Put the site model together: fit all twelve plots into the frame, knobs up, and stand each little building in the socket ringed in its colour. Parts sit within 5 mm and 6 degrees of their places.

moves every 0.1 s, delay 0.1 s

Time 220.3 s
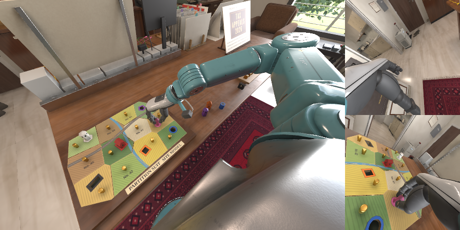C551 R483597319495600498401495514006t515536623i524558625m505556624e579538335 L403532136500600500598500480096t515512623i521394624m504394625e459545114 E461552

R500504500
hold
Rt503513496i497489496m501496499
hold
Rt502510497i498491497m500497499
Rt500504499i500496499m500499499
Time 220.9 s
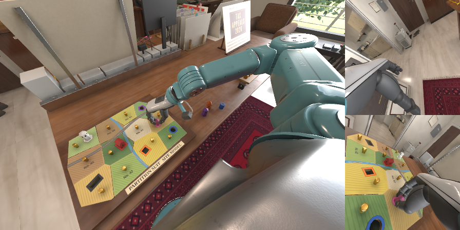C551 R483598319495600498401495514007t515535624i523558626m506556625e579539336 L403532137500600500598500480096t515512623i521394624m504394625e459545114 E461552

Rt499500500i501500500m499500500
Rt500499500i500501500m500501500
Rt500498500i499502500m500502500
Rt500498500i499502500m500503500
Rt500495500i500506500m500507500
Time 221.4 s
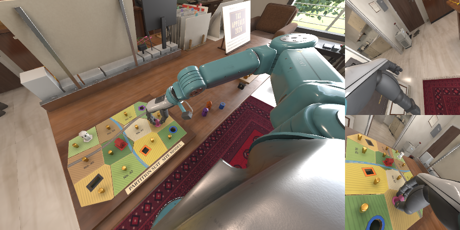C551 R483598319495600498401495514010t515533624i524560626m506557625e579539336 L403532136500600500598500480096t515512623i521394624m504394625e459545114 E461552

Rt500494500i500507499m500508500
Rt500496500
Ri500502500
hold
hold
R500498500m501501501
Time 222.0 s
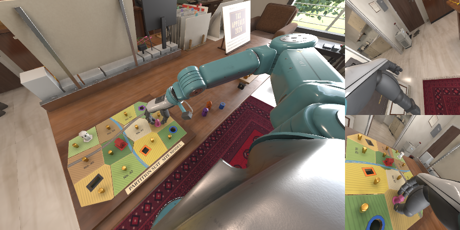C551 R483598319495600498401495514024t515528624i524567625m506566625e579539336 L403532136500600500598500480096t515512623i521394624m504394625e459545114 E461552

R500490500
R501482502
R508475511500505500500
R516472522500510500500
R526481533500514499500
